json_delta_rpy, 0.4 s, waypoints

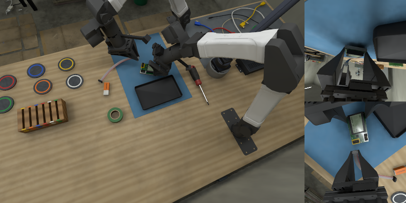R 359 -156 863, -28 19 -94, 54 84 1, 16. L 285 -89 823, 53 -34 -78, 53 85 -1, 54. Camera 498 249 1438, -20 -30 -93, -92 38 8

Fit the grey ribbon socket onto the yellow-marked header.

{"right": {"position": {"x": 0.0, "y": 0.0, "z": -0.2}, "grip": 0.08}, "left": {"position": {"x": 0.0, "y": -0.1, "z": -5.3}, "rotation": {"roll": -0.2, "pitch": -0.4, "yaw": 0.1}, "grip": 0.66}}
